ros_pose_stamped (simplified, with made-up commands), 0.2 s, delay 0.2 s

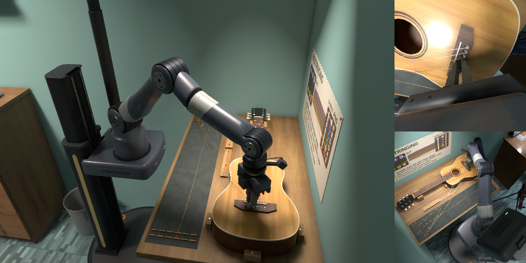R 581 -280 115, -1 0 -100, 58 -81 0, 10. Base. Camera 569 -975 816, -18 82 -54, 98 19 -4
pose: {position: {x: 0.5812, y: -0.2804, z: 0.1146}, orientation: {x: -0.952, y: -0.305, z: 0.002, w: 0.002}}
gripper: {position: 0.0103}
base: {forward: 0.0000, left: 0.0000, turn_left: 0.000}

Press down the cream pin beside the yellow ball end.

pose: {position: {x: 0.5761, y: -0.2831, z: 0.1246}, orientation: {x: -0.909, y: -0.417, z: 0.003, w: 0.002}}
